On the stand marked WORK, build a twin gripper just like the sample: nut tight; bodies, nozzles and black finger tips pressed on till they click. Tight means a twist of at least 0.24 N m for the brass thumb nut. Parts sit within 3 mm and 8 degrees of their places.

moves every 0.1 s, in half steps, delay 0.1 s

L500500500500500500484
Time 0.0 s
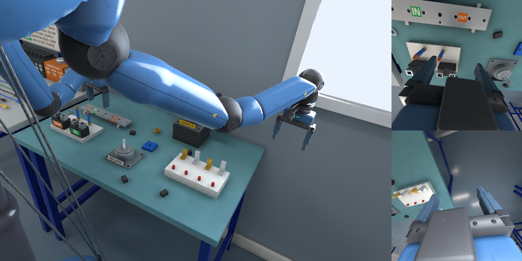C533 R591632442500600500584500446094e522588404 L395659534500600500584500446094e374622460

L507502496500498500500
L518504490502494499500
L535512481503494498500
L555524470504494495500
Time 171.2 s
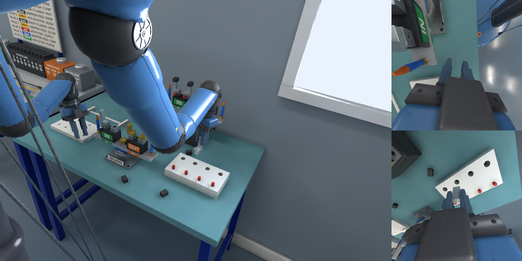C533 R515660473497600502562504421019e486604398 L390674485524594476429500430025e372616419

R467492515502516503500
R461492517502518503500
R445486525501524502500
R423480533501534502500
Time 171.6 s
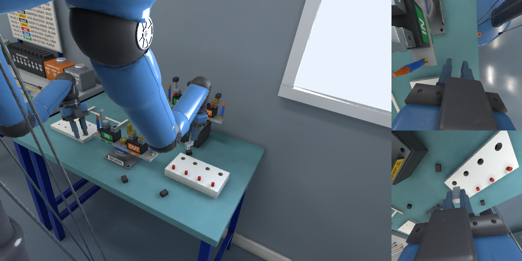C533 R505658477495600504549506413019e482604399 L391674485524594476429500430025e372616419

R405476538502540503500
R395472537503542501500
R390470533501542502500
R390468526500542500500
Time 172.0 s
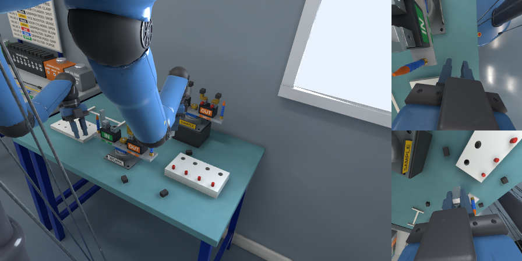C533 R484652485496600507521507402019e475603402 L390674485524594476429500430025e372616419

R392468519498540501500
R401468511498532501500
R415472507497526499500
R439480503497518499500
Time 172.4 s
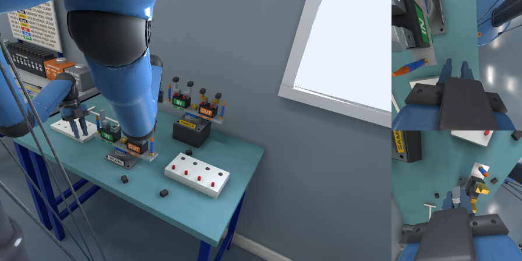C533 R461646489498600506493506400019e466601406 L390674485524594476429500430025e372616419

R458484499498512501500
R460486498498512501500
R450484497497516499500
R427482496494522499500
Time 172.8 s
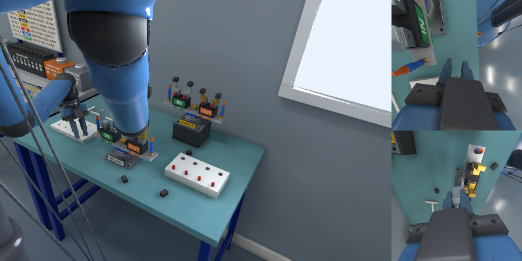C533 R450642489499600505482505402019e461600408 L391674485524594476429500430025e372616419

R407482495494528499500
R408496497496532501500
R428514498497530502500
R458522499498522501500
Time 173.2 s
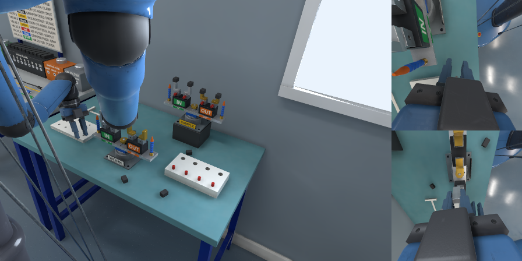C533 R432640488500600501461501408019e452596411 L390674485524594476429500430025e372616419

R484522498498512501500
R499514498
R502506499501502502500
R500502500
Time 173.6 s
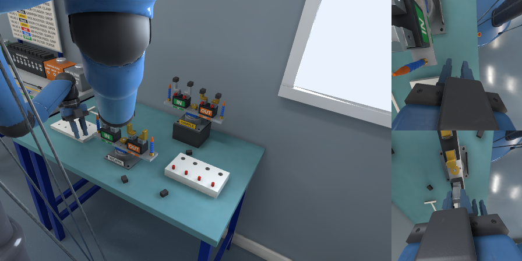C533 R428645488499600500453500412019e450595411 L391674485524594476429500430025e372616419

hold
hold
R500500500
hold
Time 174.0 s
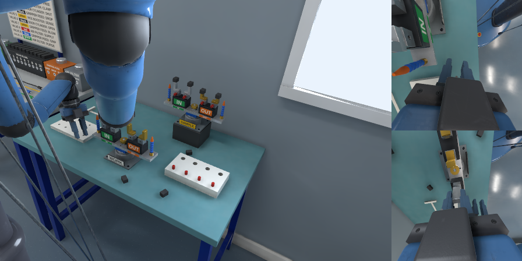C533 R428645488499600500453500412019e450595411 L390674485524594476429500430025e372616419

hold
hold
R500502500
R498508501499500498500
R498514501
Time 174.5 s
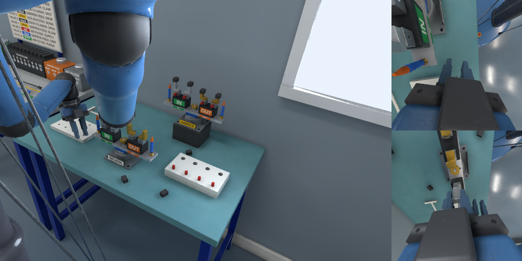C533 R428645488499600500453500412019e450595411 L391674485524594476429500430025e372616419

R500520500
R501528497
R502530499
R500518500
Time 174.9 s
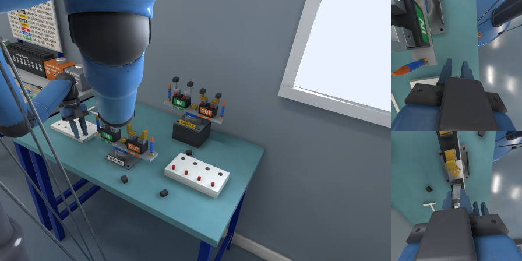C533 R428650488500600500453500412019e450595411 L390674485524594476429500430025e372616419

hold
hold
hold
R500502500500500500512
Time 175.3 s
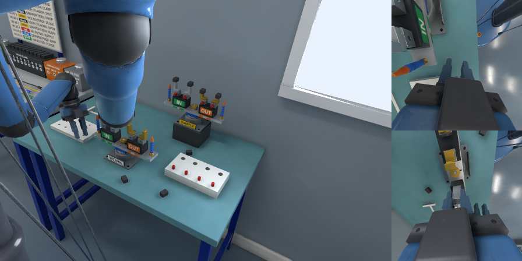C533 R428652488500600500453500412019e450595411 L390674485524594476429500430025e372616419

hold
hold
hold
R500502500
hold
